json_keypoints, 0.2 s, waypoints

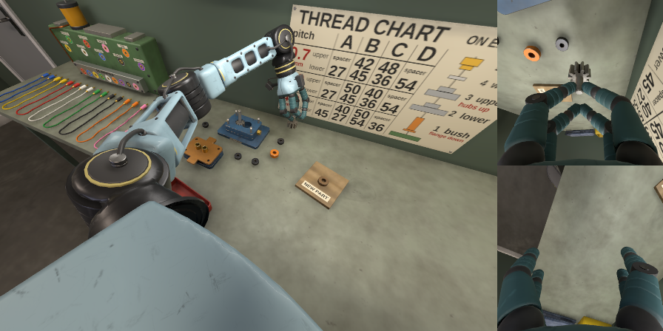R 376 -249 269, -1 0 -100, 66 75 -1, 112, tips 19 -66 131, 19 66 131, -19 66 131, -19 -66 131. L 573 315 121, 4 -49 -87, 100 9 0, 5, tips 19 9 131, 19 -12 131, -19 -5 130, -19 5 130. Base. Head 47 52. Camera 105 55 514, 41 44 -79, 73 -68 0
{"right": {"points": [377.7, -250.0, 389.4, 332.7, -299.1, 269.8, 419.1, -199.7, 269.0], "thumb": [18.6, -65.9, 131.1], "index": [18.6, 65.7, 131.2], "middle": [-18.6, 65.7, 131.2], "ring": [-18.6, -65.7, 131.2]}, "left": {"points": [567.6, 374.4, 225.6, 585.6, 316.2, 121.4, 560.4, 313.9, 121.4], "thumb": [18.7, 9.3, 130.7], "index": [18.6, -12.2, 131.1], "middle": [-18.6, -5.0, 130.3], "ring": [-18.6, 5.4, 130.0]}, "base": [0.0, 0.0, 0.000], "head": [0.816, 0.916]}

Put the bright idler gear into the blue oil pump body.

{"right": {"points": [377.7, -249.9, 389.4, 332.7, -299.0, 269.9, 419.1, -199.7, 269.0]}, "left": {"points": [557.8, 388.3, 227.7, 573.7, 330.1, 123.6, 553.9, 328.0, 123.6], "thumb": [18.6, -5.3, 124.0], "index": [18.6, 11.7, 119.2], "middle": [-18.6, 14.8, 119.3], "ring": [-18.6, -14.4, 119.2]}, "base": [-0.1, -0.3, 0.000]}
